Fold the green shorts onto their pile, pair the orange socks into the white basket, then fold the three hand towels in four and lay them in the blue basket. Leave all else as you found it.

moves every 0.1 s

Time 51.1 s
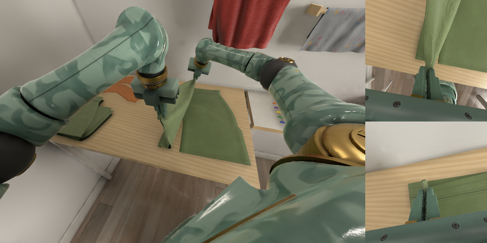C549 R524597416492587549598517486004e575548334 L487574316502600510597500477004e434541266 E466549

hold
B499499500
B498498500
B497498500
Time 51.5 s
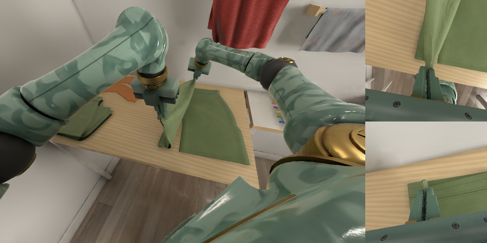C549 R524597416492587549598517486004e575548334 L487574316502600510597500477004e434541266 E466549

B496497500
B495496500
B494495500
B494494500
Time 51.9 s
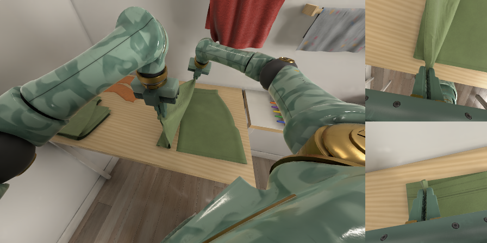C549 R524597416492587549598517486004e575548334 L487574316502600510597500477004e434541266 E466549

B493493500
B493493500
B492493500
B492493500
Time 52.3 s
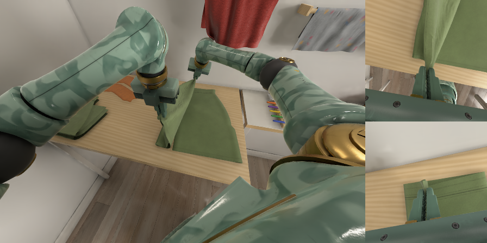C549 R524597416492587549598517486004e575548334 L487574316502600510597500477004e434541266 E466549

B493494500
B494494500
B494495500
B495495500
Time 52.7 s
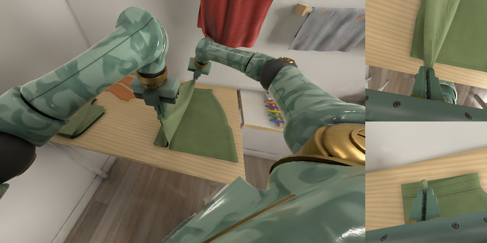C549 R524597416492587549598517486004e574548334 L487574316502600510597500477004e434541266 E466549

B496496500
B497497500
hold
B499500500
